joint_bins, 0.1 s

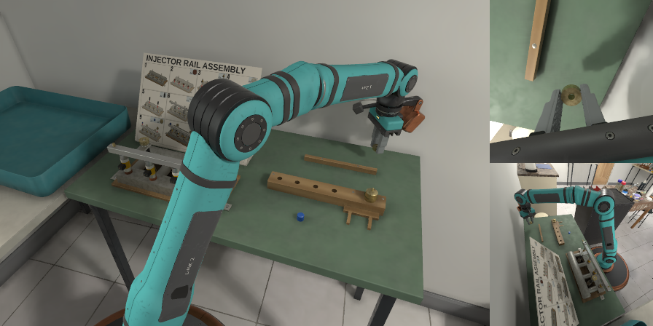R joints 1 23 80 0 76 29, 885 -14 54, 0 0 -100, 50 86 0, 27. Camera 50 -420 671, 48 62 -62, 78 -63 -3

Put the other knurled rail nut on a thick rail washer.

125 121 137 128 127 118 1
